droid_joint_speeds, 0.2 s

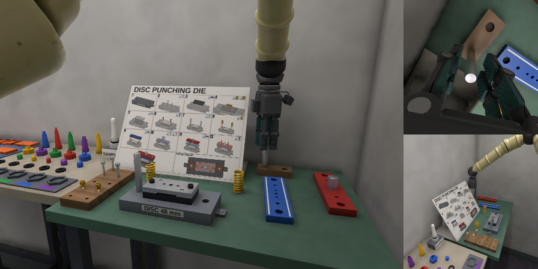R joints 142 29 -6 86 -24 -52 73, 773 -563 904, 1 -1 -100, -99 -14 -1, 34. Torso joints 522. Base. Camera 21 -428 1114, 97 8 -24, 8 -100 0

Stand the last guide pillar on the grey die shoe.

[0.00, 0.00, 0.00, 0.00, 0.00, 0.00, 0.00, 1.00, 0.000, 0.000, 0.000, 0.00]
